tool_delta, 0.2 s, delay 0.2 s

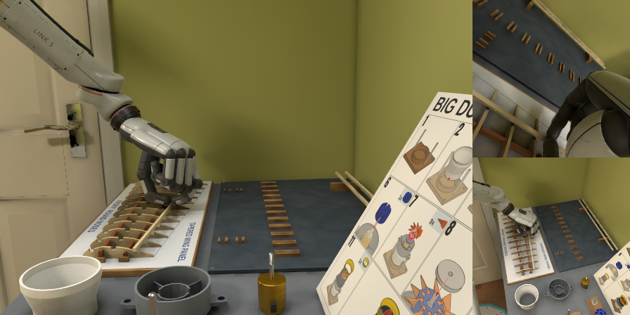R -145 270 855, 1 99 -14, 98 -4 -18, 0, tips 24 55 155, 26 76 157, 10 63 94, -15 59 84, -31 58 76. Base. Camera 288, -1 19 98, 100 3 0

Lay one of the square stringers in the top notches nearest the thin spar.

R500500505509502499500t500503498i500498499m500500500r500500500l501500501 B500500500
